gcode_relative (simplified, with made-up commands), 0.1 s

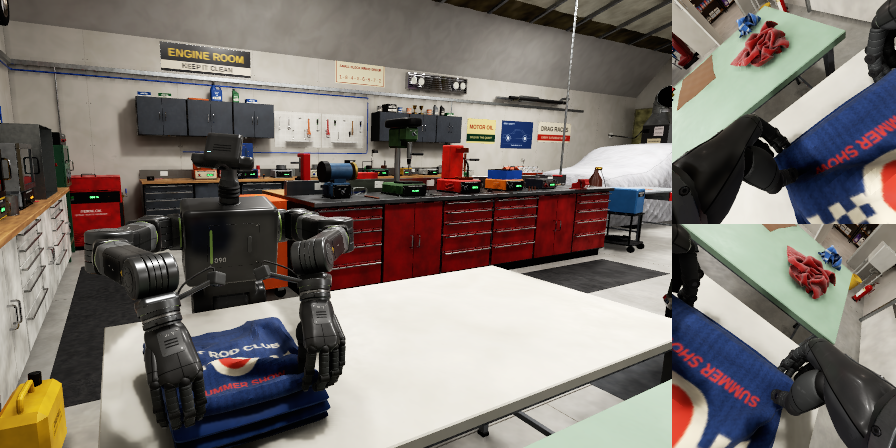R 730 -179 883, -18 8 -98, 97 17 -17, 25, tips 15 27 125, 22 66 127, 4 69 126, -14 70 123, -30 71 111. L 715 25 884, -17 -10 -98, -99 3 16, 30, tips 16 -23 125, 22 -65 128, 4 -71 126, -15 -70 124, -30 -72 112. Base. Camera 1395 -212 1287, -91 39 -16, 40 92 1

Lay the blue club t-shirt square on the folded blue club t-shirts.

T1 G91 G1 X1.0 Y0.6 Z0.1 A0.4 B-0.8 C0.0 S60.6
T1 M100 (little) 0.2 1.2 -0.3
T2 G91 G1 X1.3 Y-0.3 Z0.3 A-0.2 B-0.9 C0.0 S56.9
T2 M100 (index) -0.5 -1.1 -0.5
T2 M100 (middle) -0.1 -1.4 0.2
T2 M100 (ring) 0.4 -1.8 -0.1
T2 M100 (little) 0.6 -1.7 -0.6
